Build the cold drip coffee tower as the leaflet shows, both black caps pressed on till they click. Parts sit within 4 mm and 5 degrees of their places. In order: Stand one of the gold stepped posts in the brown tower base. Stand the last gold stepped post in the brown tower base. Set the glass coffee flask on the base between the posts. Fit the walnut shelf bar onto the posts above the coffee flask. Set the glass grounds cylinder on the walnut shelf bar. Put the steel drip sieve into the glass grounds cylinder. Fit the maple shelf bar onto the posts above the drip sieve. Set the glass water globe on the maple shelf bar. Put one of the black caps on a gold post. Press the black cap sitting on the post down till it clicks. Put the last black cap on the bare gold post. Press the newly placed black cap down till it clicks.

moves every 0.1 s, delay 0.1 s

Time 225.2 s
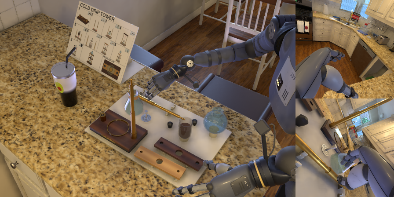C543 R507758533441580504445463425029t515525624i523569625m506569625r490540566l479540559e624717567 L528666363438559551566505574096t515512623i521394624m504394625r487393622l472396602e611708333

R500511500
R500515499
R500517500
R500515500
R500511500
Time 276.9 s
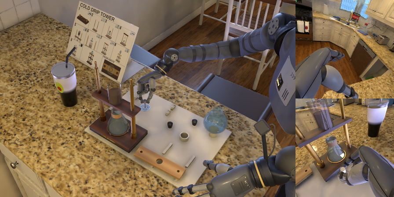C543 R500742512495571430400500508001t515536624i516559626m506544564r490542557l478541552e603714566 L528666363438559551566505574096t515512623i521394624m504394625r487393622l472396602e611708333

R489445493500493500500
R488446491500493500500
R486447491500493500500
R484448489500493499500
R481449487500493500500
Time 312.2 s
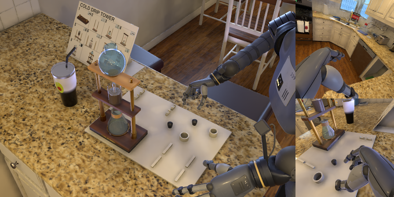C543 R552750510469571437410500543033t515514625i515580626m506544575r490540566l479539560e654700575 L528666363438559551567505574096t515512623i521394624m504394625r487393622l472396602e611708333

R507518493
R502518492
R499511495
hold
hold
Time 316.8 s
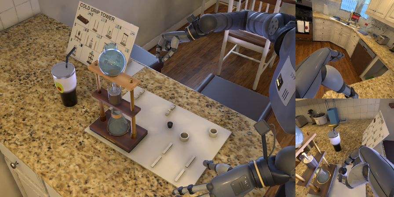C543 R515694524452571449427500569010t516529624i516562626m506545562r490543556l478542550e611691584 L528666363438559551566505575096t515512623i521394624m504394625r487393622l472396602e611708333

R477464477500505500500
R476466470500505501500
R477471464500506501500
R478478460500506500500
R479485456500506500500
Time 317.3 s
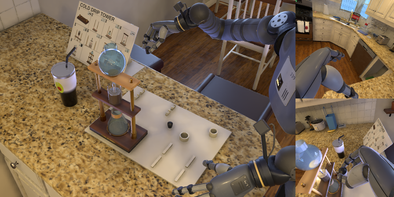C543 R502676511447571454434500576010t516529624i516562626m506545562r490543556l478542550e578693567 L528666363438559551566505575096t515512623i521394624m504394625r487393622l472396602e611708333

R480492455500506501500e461491457
R483498457500506501500e470492461
R486502461500505500500
R489506468500503500500
R492510476500502500500
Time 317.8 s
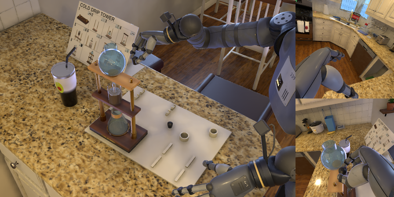C543 R491672488442571460443500582010t516529624i516562626m506545562r490543556l478542550e558689544 L528666363438559551566505575096t515512623i521394624m504394625r487393622l472396602e611708333

R495514486499502500500
R497516493
R499511498
hold
hold
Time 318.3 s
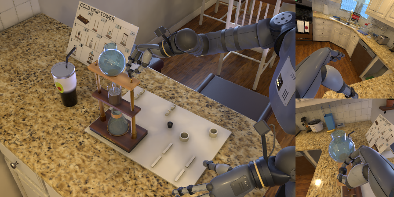C543 R488679480441571461445501584010t516529624i516562626m506545562r490543556l478542550e556692538 L528666363438559551566505574096t515512623i521394624m504394625r487393622l472396602e611708333

hold
R500503499502500499500
R500506499502500497500
R500507500
R500507500501500499500
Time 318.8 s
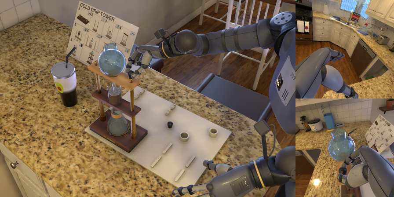C543 R488680480443573462445500584010t516529624i516562626m506545562r490543556l478542550e556692537 L528666363438559551566505575096t515512623i521394624m504394625r487393622l472396602e611708333

R500507501
R500507500
R500507500e502501504
R500506500
hold
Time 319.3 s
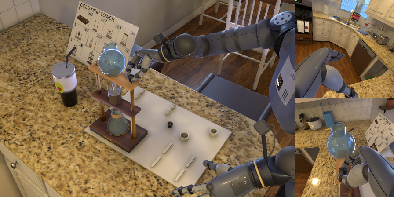C543 R488684480443574463445500584010t516529624i516562626m506545562r490543556l478542550e557693538 L528666363438559551567505574096t515512623i521394624m504394625r487393622l472396602e611708333

hold
Rt502513497i501487496
R500499500t500505499i500495499
R500498500t500499500i500501500
R500496500t500498500i501502500
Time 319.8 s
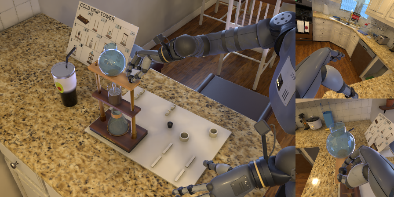C543 R488685480443574463445500584010t517528625i516562626m506545562r490543556l478542550e557693538 L528666363438559551566505574096t515512623i521394624m504394625r487393622l472396602e611708333

R501491500t500497500i500503500
R502487499t500496500i500504500
R502491499t499496500i499506500m500499505r500498503l500498504
Rt499498500m500498507r500497504l500499503
Rm500499508r500500505l501498505
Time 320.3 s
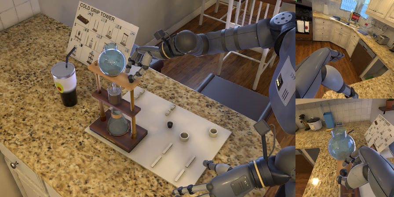C543 R489681480443574463445500584018t516524625i516568626m506545563r490542557l478541551e556691537 L528666363438559551566505574096t515512623i521394624m504394625r487393622l472396602e611708333

Rm500500506r500499503l500499502
Rm500500502r500500502l500500502
Rm500500502r500500502l500500502
R500499500t500506500i500493500m500500503r500500504l501499504
R500499501499500500500
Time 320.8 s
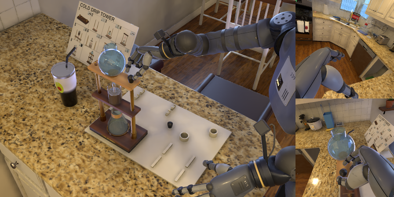C543 R489681480443574463445500584019t516523625i515570626m507543572r490541563l478540557e556692537 L528666363438559551566505574096t515512623i521394624m504394625r487393622l472396602e611708333

Rt499505500i500493500
R499501501t499505500i500493500
R499502500t500504500i501493500
R499504499t500505500i501492500
R499505499t500505500i501492500
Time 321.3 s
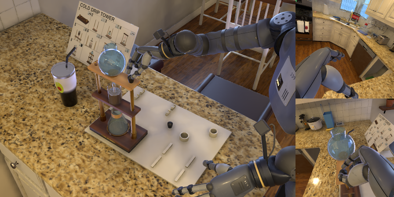C543 R488682480443573462445501584003t515532625i516557626m507543575r490541566l479539560e556692537 L528666363438559551566505574096t515512623i521394624m504394625r487393622l472396602e611708333

R499506499t500505500
R499507500t500504499i501494498
R499509500t500509497i501492497m500500498r500500499l500501499
R499511499m500500497r500500497l500501498
R498512499i500495498m500500497l500500497
